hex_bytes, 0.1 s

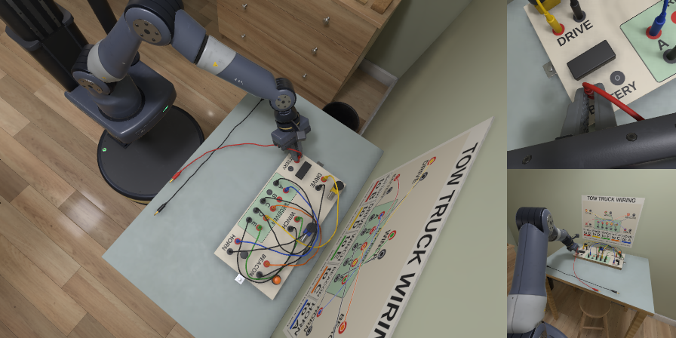R 193 778 303, 35 83 -44, -78 0 -62, 10. Base. Camera 831, 7 95 31, 100 -7 0

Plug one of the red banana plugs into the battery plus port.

7EC80181B7FD7E77FEFF8800800800
